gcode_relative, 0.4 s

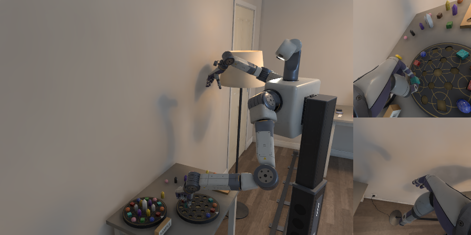R 605 -54 572, 0 0 -100, 100 0 0, 96, tips 15 -12 123, 21 106 124, 4 106 125, -13 107 122, -28 104 102. L 290 508 62, 0 -2 -100, -97 25 0, 7, tips 15 -31 124, 15 -61 125, 7 -45 63, -10 -43 56, -22 -42 51. Camera -529 1269 886, 72 -62 -30, -66 -75 -2

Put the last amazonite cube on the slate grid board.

T2 G91 G1 X1.5 Y9.2 Z-5.7 A0.1 B-0.1 C1.4 S0.0
